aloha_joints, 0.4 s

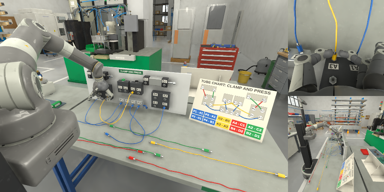R joints -39 71 -44 78 -108 -53 87, 729 139 866, 14 -1 -99, 6 100 0, 15, tips 0 -20 158, 30 119 162, 0 18 160, -30 119 162. Torso joints 875. Base. Camera -166 -378 1392, 87 19 -45, 21 -98 -2
[-0.682, 1.241, -0.761, 1.360, -1.890, -0.917, 1.516, 0.10, 0.000, -0.020, 0.158, 0.030, 0.119, 0.162, 0.000, 0.018, 0.160, -0.030, 0.119, 0.162, 0.875, 0.000, 0.000, 0.000]

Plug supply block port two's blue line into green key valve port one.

[-0.737, 1.161, -0.777, 1.472, -1.896, -0.910, 1.478, 0.09, 0.000, -0.020, 0.158, 0.030, 0.125, 0.156, 0.000, 0.017, 0.160, -0.030, 0.124, 0.158, 0.875, 0.000, 0.000, 0.000]
